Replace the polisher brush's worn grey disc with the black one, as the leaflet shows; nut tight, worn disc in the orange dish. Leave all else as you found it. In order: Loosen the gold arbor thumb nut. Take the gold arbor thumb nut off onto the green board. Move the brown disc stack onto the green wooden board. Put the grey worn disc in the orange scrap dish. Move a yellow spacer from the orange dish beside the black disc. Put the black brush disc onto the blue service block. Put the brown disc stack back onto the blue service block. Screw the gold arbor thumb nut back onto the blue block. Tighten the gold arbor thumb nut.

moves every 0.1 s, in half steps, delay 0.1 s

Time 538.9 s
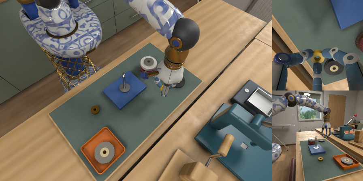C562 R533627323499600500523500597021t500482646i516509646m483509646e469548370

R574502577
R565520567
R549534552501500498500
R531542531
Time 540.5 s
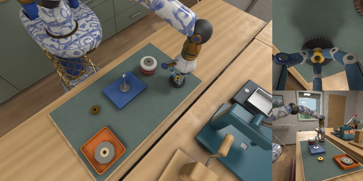C562 R552644343500600500523500597021t500482646i516509646m483509646e481561378

hold
R500500500
hold
Rt500506498i490496496m510494495
R500498500t500502500i497498499m504498499
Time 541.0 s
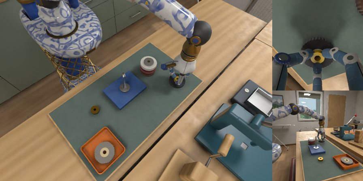C562 R552645343500600500523500597021t500482646i516509646m483509646e481561378

R500496500t500499500i501500500m499500500
Ri501501500m499501500
R500496500t500499499i501501499m499501499
R500494500t500498500i502501500m498501500
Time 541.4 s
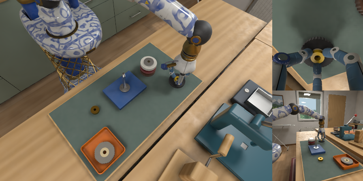C562 R552644343500600500523500597025t500480646i518510646m481510646e481561378

R500494500t500494500i505503500m495503500
R500494500t500488500i510506500m490506500
Rt500484500i514508500m487508500
Rt500482501i516510501m485509501
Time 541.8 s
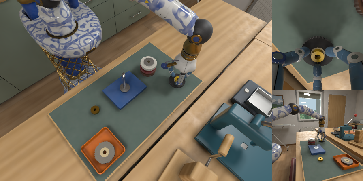C562 R552643343500600500523500597042t500471646i524514646m474514646e481561378

Rt500482501i517510501m484510501
Rt500484500i515509500m485509500
hold
hold
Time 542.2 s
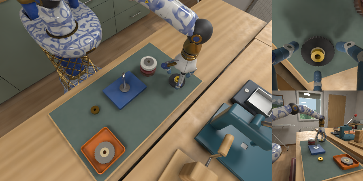C562 R552643343500600500523500597085t500449647i543525647m456525647e481561378

R499506502m498501500
R501514503
R502518501
R500518500
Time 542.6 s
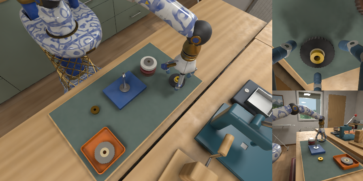C562 R552645344500600500523500597092t500446646i546527646m453527647e481561378

R500510500
hold
R500500500
hold
Rt500503500i497498500m502499500
R500500500500504500500t500509500i492496500m507496500
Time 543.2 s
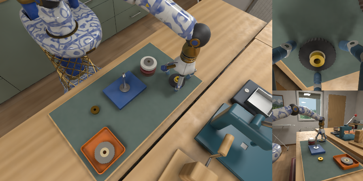C562 R552647344500600500523500597092t500446646i546527646m453527647e481562378

R500500500500506500500t500512500i489494500m510494500
Rt500511500i491495500m510494500
Rt500503500i496497500m504498500
Rt500508499i488493498m512493498
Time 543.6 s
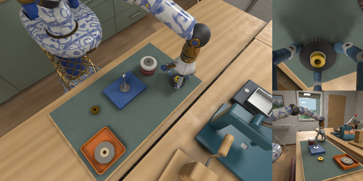C562 R552647344500600500526500597072t500457647i538522646m461522647e482563378

Rt500515496i480488494m520488494
Rt500518495i477487493m523487493
R498496499
R498478499
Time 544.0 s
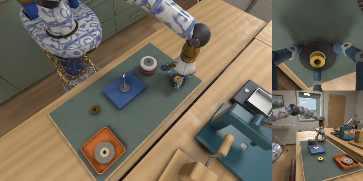C562 R552647344500600500526500597068t500458646i536521646m462521646e482563378

R492456499
R474436495t500516496i479487493
R453428489
R431424485
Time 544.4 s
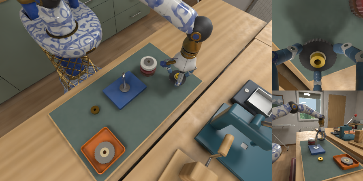C562 R550639343500600500526500597068t500459646i536521646m462521646e479556378

R417428482
R409434481
R403438479
R403438479
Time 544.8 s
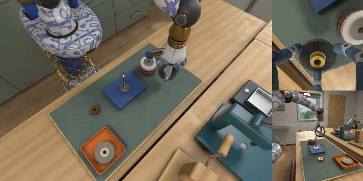C562 R533624339501600500526500597068t500459646i536521646m462521646e466537379

R403438479e436442517
R403440479
R405442479
R410454479
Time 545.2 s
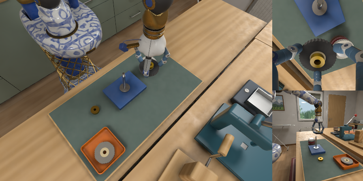C562 R513611335501600500526500597068t500459646i536521646m462521646e451524383

R418470480
R435492484
R453510489
R471526493
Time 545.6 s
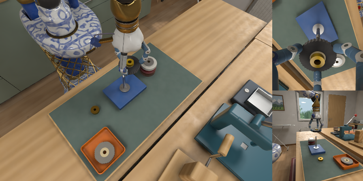C562 R496605331501600500526500597068t500459646i536521646m462521646e440517385

R486532497
R494524498
hold
hold
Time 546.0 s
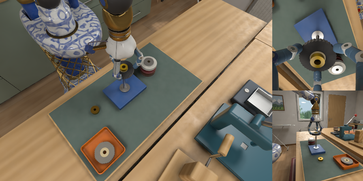C562 R492610330500600500526500597068t500459646i536521646m462521646e439517385

hold
R498510499
R498520499
R498528499
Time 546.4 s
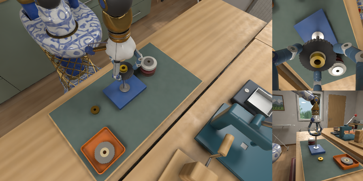C562 R491612330500600500526500597068t500459646i536521646m462521646e439517384

R498532499
R500532500
R500534500
R500542500
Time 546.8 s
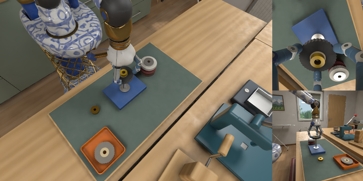C562 R491619330500600500526500597068t500459646i536521646m462521646e441519383

R500550500
R500556500
R500560500
R500556500
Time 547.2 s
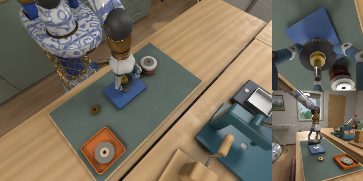C562 R491630330500600500526500597068t500459646i536521646m462521646e444521379

R500546500
R499536502
R500524500
R500512500
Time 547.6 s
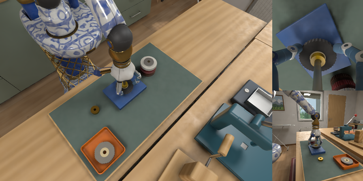C562 R491640330500600500526500597068t500459646i536521646m462521646e448525376

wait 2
Rt500508499i489493498m512494498
R498498499t500499500i499500500m500500501
Ri501500500m499500500
R500496500t500499500i501501500m499501500
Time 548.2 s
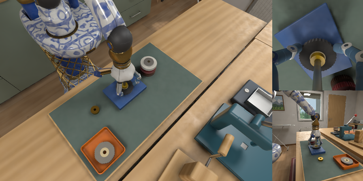C562 R491640330500600500526500597070t500457646i537521646m462522647e448525375

R500476500t500499500i501501500m499501500e498492512
R500452500t500498500i502501500m498501500
R500426500t500492500i507504500m493504500
R500408500t500492500i508504500
